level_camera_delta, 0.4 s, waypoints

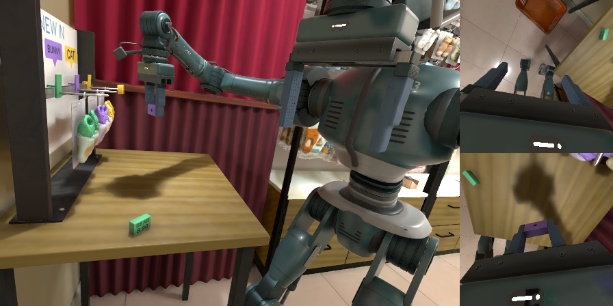R -194 87 653, 3 100 4, -71 0 70, 41. L 121 30 285, 0 100 0, -62 0 79, 110. Base. Camera 304, 4 26 96, 99 -14 0

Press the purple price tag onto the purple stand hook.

R449471507501548499490 L500500500
